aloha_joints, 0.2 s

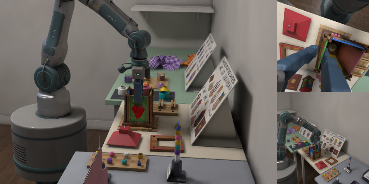R joints 70 9 117 0 54 -19, 179 -403 123, 0 0 -100, 78 62 0, 16. Torso joints 26. Base. Camera -904 -1454 637, 68 66 -30, 70 -71 1
[1.219, 0.160, 2.046, 0.002, 0.936, -0.324, 0.18, 0.026, 0.000, 0.000, 0.000]

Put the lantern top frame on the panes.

[1.214, 0.140, 2.027, 0.002, 0.975, -0.319, 0.18, 0.026, 0.000, 0.000, 0.000]
